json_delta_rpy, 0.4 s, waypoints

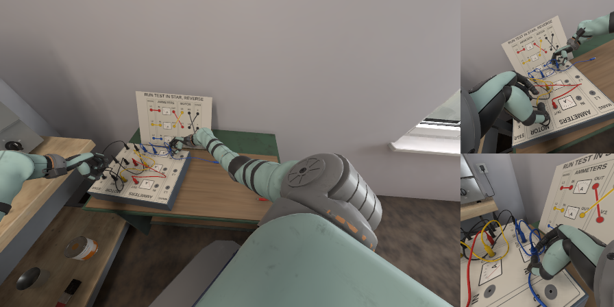R 639 -245 109, 13 81 -57, 99 -17 -1, 3, tips 13 26 91, 15 45 93, 6 38 53. L 584 3 238, -26 -27 -93, -72 69 0, 11, tips 14 -22 90, 14 -57 92, 6 -36 62. Base. Head -46 46. Camera 87 -59 698, 42 -50 -75, -72 -69 5

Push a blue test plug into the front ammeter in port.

{"right": {"position": {"x": -5.4, "y": 8.7, "z": -1.0}, "rotation": {"roll": -0.1, "pitch": 0.1, "yaw": 0.2}, "grip": 0.00, "thumb": {"thumb_x": 0.8, "thumb_y": 5.8, "thumb_z": -2.7}, "index": {"index_x": 2.0, "index_y": -7.0, "index_z": -5.0}, "middle": {"middle_x": 0.0, "middle_y": 0.1, "middle_z": 0.0}}, "left": {"thumb": {"thumb_x": 0.4, "thumb_y": 0.4, "thumb_z": -0.3}, "index": {"index_x": -0.4, "index_y": 0.1, "index_z": 0.0}, "middle": {"middle_x": 0.0, "middle_y": 0.0, "middle_z": 0.1}}, "base": {"forward": -0.1, "left": -0.1, "turn_left": 0.0}, "head": {"pan": 0.1, "tilt": 0.0}}
